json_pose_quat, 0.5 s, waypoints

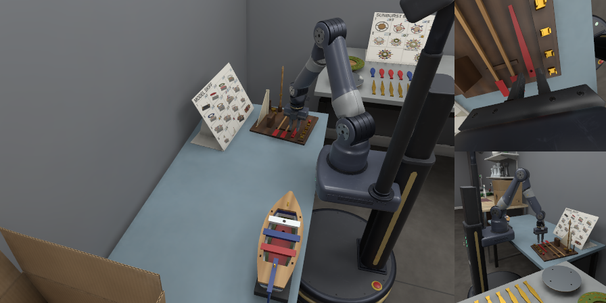R 300 -281 800, 1 0 -100, -98 21 -1, 25. Base. Camera 234 1110 1788, 23 -74 -64, -97 -26 -4
{"arm": {"position": [0.300, -0.281, 0.800], "rotation": [0.002, -0.627, 0.779, -0.002], "gripper": 0.025}, "base": [0.000, 0.000, 0.000]}

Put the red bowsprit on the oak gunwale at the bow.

{"arm": {"position": [0.300, -0.281, 0.765]}}
